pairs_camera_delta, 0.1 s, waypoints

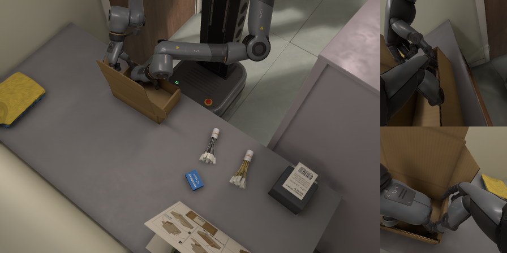R -268 -213 1299, 27 61 74, -64 69 -33, 48, tips 19 2 124, 27 90 125, 6 44 75, -13 40 67. L -194 -184 1354, -2 41 91, 94 32 -13, 66, tips 17 11 122, 28 -99 126, 6 -44 75, -13 -40 67. Base. Camera 1146, 1 -45 -89

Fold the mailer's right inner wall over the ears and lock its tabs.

R: position x=-6 y=+2 z=+8 rotation rx=+0.6 ry=-0.2 rz=-0.2 grip=-15 thumb thumb_x=-11 thumb_y=+4 thumb_z=-1 index index_x=+0 index_y=+0 index_z=+0 middle middle_x=+0 middle_y=+0 middle_z=+0 ring ring_x=+0 ring_y=+0 ring_z=+0 | L: position x=+5 y=+9 z=+13 rotation rx=+0.2 ry=+0.8 rz=-0.4 grip=-15 thumb thumb_x=+1 thumb_y=-3 thumb_z=+0 index index_x=-1 index_y=+7 index_z=+2 middle middle_x=+0 middle_y=+0 middle_z=+0 ring ring_x=+0 ring_y=+0 ring_z=+0 | base forward=+0 left=+0 turn_left=+0.0
